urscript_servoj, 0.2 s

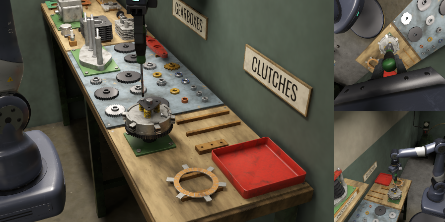R joints -18 13 83 0 84 -136, 428 116 317, 0 -1 -100, 44 90 -1, 31. Torso joints 478. Base. Camera 83 -880 715, 33 79 -51, 92 -39 0
servoj([-0.3066, 0.2342, 1.4430, -0.0073, 1.4689, -2.3735])
rq_move(183)
set_torso([0.478])
set_base([0.000, 0.000, 0.0000])

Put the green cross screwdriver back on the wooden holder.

servoj([-0.2527, 0.1868, 1.4810, -0.0361, 1.4700, -2.1279])
rq_move(195)
